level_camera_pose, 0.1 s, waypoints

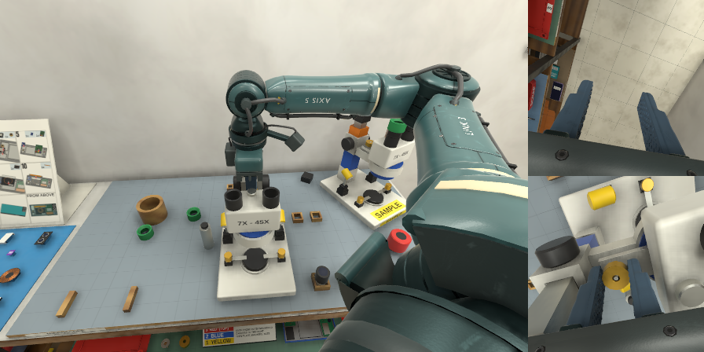R -26 332 380, 1 100 3, 2 3 -100, 24. L -411 336 -34, -1 100 1, 21 1 -98, 47. Base. Head -42 38. Camera 1332, 0 61 79, 100 0 0
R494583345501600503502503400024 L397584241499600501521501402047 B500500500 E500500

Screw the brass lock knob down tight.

R494583345500600503427503432017 L397584242499600501520501402047 E504500
